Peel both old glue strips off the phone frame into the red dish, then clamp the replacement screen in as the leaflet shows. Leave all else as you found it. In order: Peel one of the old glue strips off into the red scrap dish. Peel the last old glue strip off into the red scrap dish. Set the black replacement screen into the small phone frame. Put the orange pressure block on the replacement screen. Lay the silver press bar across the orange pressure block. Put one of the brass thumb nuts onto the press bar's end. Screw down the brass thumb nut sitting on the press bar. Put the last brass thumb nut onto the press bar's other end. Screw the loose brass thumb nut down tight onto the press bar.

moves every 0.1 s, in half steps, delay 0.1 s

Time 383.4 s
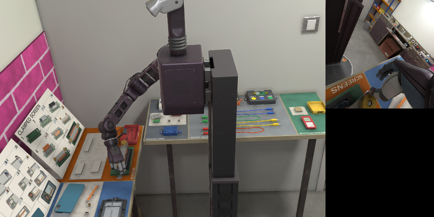C531 R430755548500600500537500407028t516523604i520562605m506562606r492534555l482533550e453688619

R482502531t496493501
R498502534t499492501
R512500531t501492501
R517500523t503495501
Rt505498500
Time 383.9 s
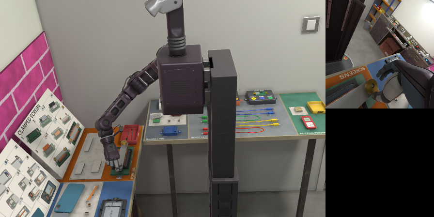C531 R426755555499600500537500407035t507515604i520562605m506562606r492534555l482533550e454687622

R506500500t505500500
Rt504502500
hold
Rt502504500
hold
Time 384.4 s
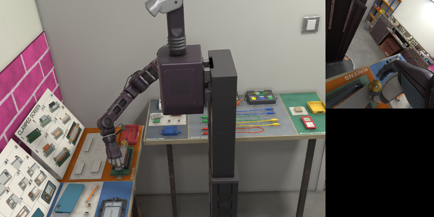C531 R427755556499600500537500407037t513513605i520562605m506562606r492534555l482533550e455686624

R504498500t501505500
R516498501
R532498500t500505499
R535498488t500505499
R531500472t499506499
R512500459t499503500
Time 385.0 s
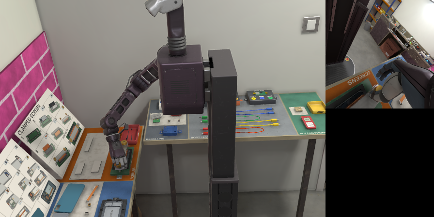C531 R432755556499600500537500407034t514516604i520562605m506562606r492534555l482533550e457687626

R494500458t499499500
R476500465
R465500478t499497500
R460500496
R461500514t498496501
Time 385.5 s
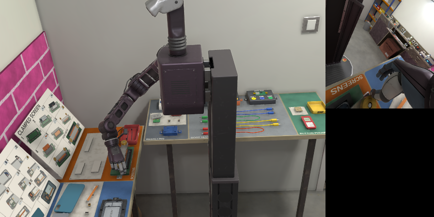C531 R430755548500600500537500407031t514519604i520562605m506562606r492534555l482533550e454689619

R471500529
R488500539t498494501
R508500540t500496500
R522500533t501500500
R519500519
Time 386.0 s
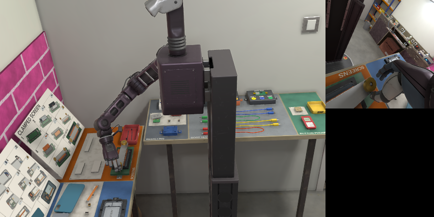C531 R425755555499600500537500407036t511514605i520563605m506562606r492534555l482533550e454687621

Rt501502500
hold
hold
hold
R500500500t500506500i500496500m500494500
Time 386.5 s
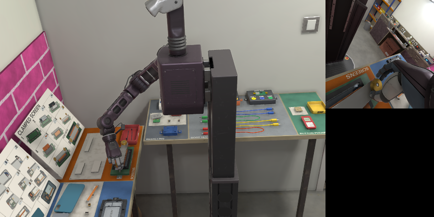C531 R427755557499600500537500407034t513516605i520563605m506562606r492534555l482533550e456687624

R500500502
Rt500501500i500495500m500494500
R500500498500504500500i500496500m500494499
R500500498500522500500i500496500m500499499e507496514
R500500498500544500500i500495500
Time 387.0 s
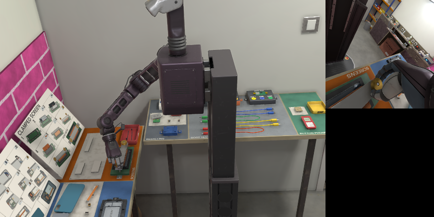C531 R427755558500600500536500407026t513518605i520557605m506556606r492534555l482533550e456687624

R502500500500556500500t500506499i500499500m500498499
R500498500500560500500t501514497i499495498m499493498r500500498l501501498
R498498500500560500500t502521494i498492497m499489497
R498500498500560500500t503522493i498489496m499487495r500500497l501500498
R498500498500560500500m500486495l500500498
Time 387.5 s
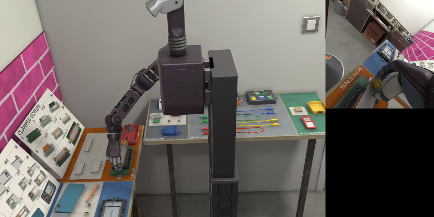C531 R427755558500600500492500400022t512521604i520555605m505557605r492534554l482533549e463687630

R498500498500560500500r500500498
R498500498500560500500r500500498l500500498
R498498500500556500500i498490497m498486494r500500498
R496498500500538502500t506522493i498491497r500500498l501501498
R498500500
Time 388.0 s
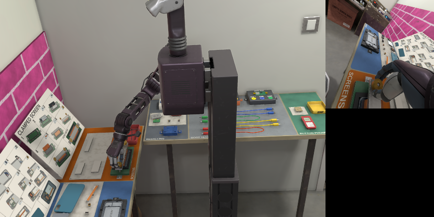C531 R427755558500600500444500417021t509521604i520554605m506556605r492534551l482533546e475694630

R502500498500504500500t508522493i498490497m500489495r500501498l500501498
hold
hold
Rt508522493m500489496r500501499l500501499
Rt506517496i499492498m500492497
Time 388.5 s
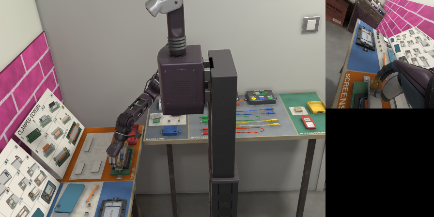C531 R427755558500600500438500421021t510521604i520555605m505554605r492535548l482535543e478696629

R502500498t502506499i500497499m500497499l500499500
Rt500499500i500501500m500501500r500499501l500499501
Rt500497500i500503500m500503500
Rt500495500i499505500m500505500
Rt502493500i499508500m500509500r500500502l500500501
Rt503496500i500506500r500500503
Rm500504500l501499505
R500498498500496500500
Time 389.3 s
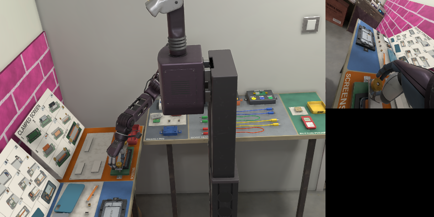C531 R427755558500600500438500421037t511514604i520563605m505564605r492534550l481534545e478696629

R500498498500480500500r500500502
R500500498500460500500
R500500500500440500500r500500502l500500501
R498500500500426500500
R498500498502418500500r500500502
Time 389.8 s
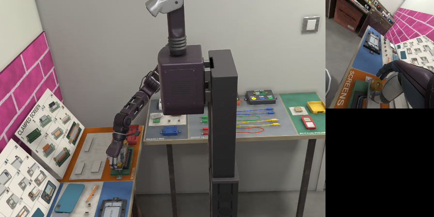C531 R427755558500600500460500409038t512514604i520564605m505564605r492534553l482533549e470690631

R500498498500416500500e441476477
R502498498500414500500
R502498496500418500500r500499501
R500498496500430500500
R500498498500448500500
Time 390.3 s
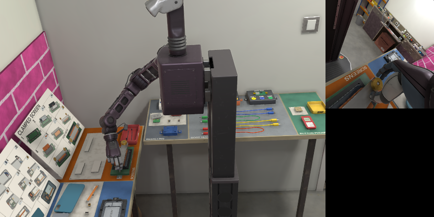C531 R427755558500600500530500405038t512514604i520564605m505564605r492534555l482533550e455684626

R502500498500470500500
hold
hold
hold
hold
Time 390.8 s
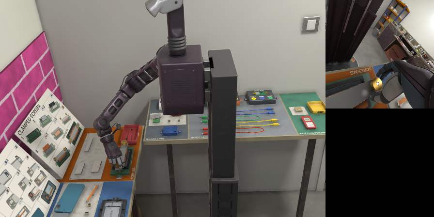C531 R427755558500600500553500415038t512514604i520564605m505564605r492533556l482533550e451684621

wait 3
R502502500t500505500i500496500m500495500
hold
Rt500505500i500496500m500495500
Rt500504500i500496500m500495500
Rt500504500i500496500m500495500
Rt500504500i500496500m500495500
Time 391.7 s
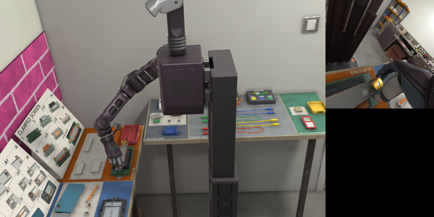C531 R427756558500600500553500415027t512519604i520559605m505558605r492533556l482533550e451685621

Rt500499500i500496500m500501500
Rt501508498i499498499m500496498r500500499
Rt502517495i499494498m500492496r500500497l500500498
hold
R502498498r500500497l501500498
Rm499491497l501500498
Rt501515496i498493498r500500498
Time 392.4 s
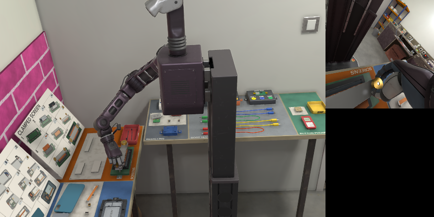C531 R427756558500600500553500415022t513522604i521556605m506557605r492533552l483533548e451685621

Rr500500498l500500498
R502498498500514500500
R500498496500540500500t502516495r500500498l500500498
R500498496500560500500t502518495i499493498m500491497r500500498
R500498498500570500500t504520494i499492498m500489496l500501498
R500498498500570500500t505521493i499490497r499501499
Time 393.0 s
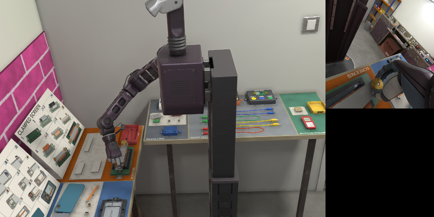C531 R427756558500600500532500405022t510522604i520556605m505556605r492533549l482533545e455685625

R502500498500570500500t506522493i499489497m500489496
R504500498500570500500t508521493r500501499l500501499
R504498498500572500500t510521493r500501499
R504498498500570500500
R504498498500570502500t515521493r500501499
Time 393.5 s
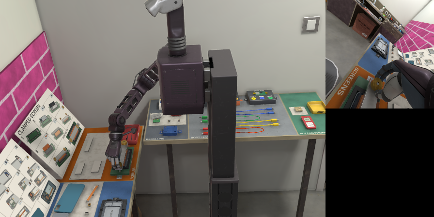C531 R426756558500600500471500404019t504524603i521554604m506555605r492534548l482535543e466688631

R504498500500556502500
R508498498500530500500t517520493i497489496m499493497r500501500
R510498494500510500500
hold
Rt518518493i497488496m500495498
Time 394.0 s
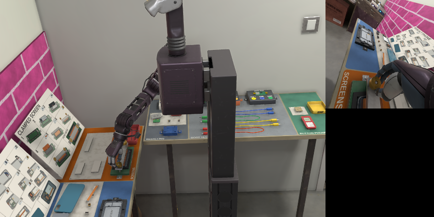C531 R425756559499600500438499421014t505527603i520555605m505551604r492536547l482535543e476694630

Rt513514496i498491498m500497499
Rt505505499i500497499m500499499
Rt500499500i501501500m500501500
Rt500497500i501503500m500503500
Rt501495500i500505500m500505500
Rt507490501i500509500m500511500r500500501l500499503
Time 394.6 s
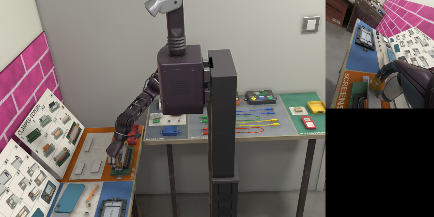C531 R426755558499600499438499421020t502523603i521558605m505554604r492536547l482535543e476694630

Rt510490501i499505500m500512501r500498505
Rt509493501m500508501r500499504l500498505
R500498500t504498501m500502501l500499503
R500486500t501501501r500500502l500500502
R500470500l500500501
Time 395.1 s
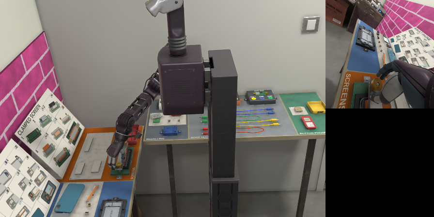C531 R427755558500600500438499421039t513513604i520564605m505565605r492534552l482533548e477695630

R502460498502494506500r500500502l500500501
R502458498504486510500t500494500i500507501m500506500l500500501
R504464496505480516500r500500502l501500501
R504468498507478520500i500505500
R504474498507474522500
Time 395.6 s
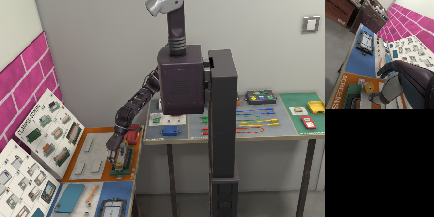C531 R427746558491600502447497416048t513509605i520570606m505570605r492534554l482533549e475691633

R504474498507472522500l500500501
R502474498507472524500
R504476498507474524500
R504476498507474524500
R504476498507474522500
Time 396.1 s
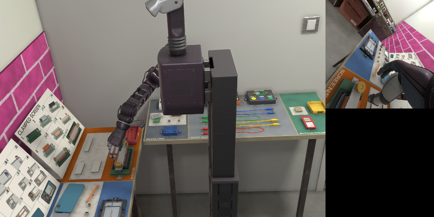C531 R427739558470595504469494405050t513508605i520570605m505570605r492534555l482533550e475688637

R502480498507476518500
R502484498505482516500
R502490498504488510500
R502494498502492506500
R500496500
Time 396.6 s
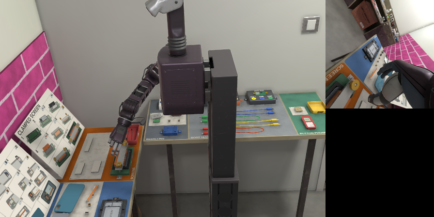C531 R427735558457590503486496401050t513508605i520570605m505570605r492534555l482533550e474684639

hold
hold
hold
hold
hold
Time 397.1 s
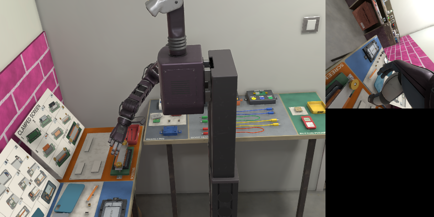C531 R427734558457590502487496401050t513508605i520570605m505570605r492534555l482533550e474684640

hold
hold
hold
hold
hold
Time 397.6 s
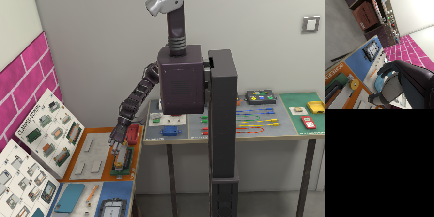C531 R427734558457590502487496401050t513508605i520570605m505570605r492534555l482533550e474684639

done
